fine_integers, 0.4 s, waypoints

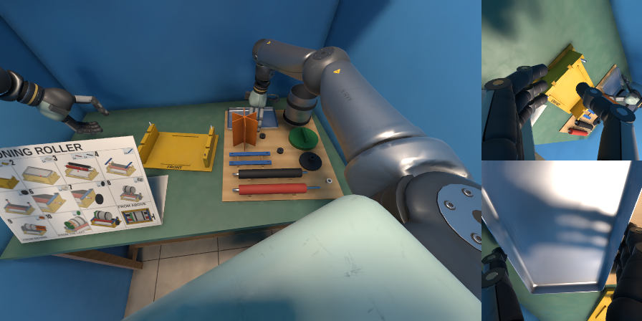R 697 -388 847, 7 14 -99, -90 43 -1, 126, tips 0 -84 140, 23 82 142, 0 81 142, -23 81 143. L 758 188 1010, 17 -51 -85, 27 -80 53, 38, tips 0 29 145, 23 -27 147, 0 -27 147, -23 -27 146. Base. Head -27 54. Camera 122 -33 1414, 53 -27 -81, -45 -89 0
69676,-38777,84712,-16047,25391,1188,12610,0,-8365,14017,2303,8156,14199,0,8108,14238,-2303,8091,14284,75799,18807,101037,25500,4117,1163,3839,0,2893,14467,2303,-2720,14676,0,-2717,14651,-2303,-2693,14628,0,0,0,-4668,9366

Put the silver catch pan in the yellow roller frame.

69661,-38929,92632,-16052,25401,1191,12610,0,-6767,14718,2303,7313,14571,0,7261,14587,-2303,7304,14637,75828,18762,101037,25500,4118,1158,3867,0,2943,14430,2303,-2711,14682,0,-2727,14645,-2303,-2693,14605,-13,2,1,-4668,9366
